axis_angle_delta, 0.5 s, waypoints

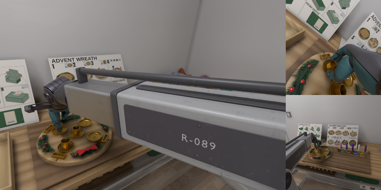R 739 245 69, 0 -1 -100, 100 1 0, 35, tips 15 23 122, 24 73 123, 6 72 123, -8 30 76, -18 32 69. Base. Camera 126 280 493, 73 -53 -43, -54 -84 10

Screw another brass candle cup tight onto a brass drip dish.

position: 0.1 -0.3 0.1; rotation: 0.00 0.00 1.00 56.1; gripper: 3.5; thumb: 0.0 0.0 0.0; index: 0.0 0.0 0.0; middle: 0.0 0.0 0.0; ring: 0.0 0.1 0.1; little: 0.0 0.1 0.2
base: 0.0 0.0 0.0
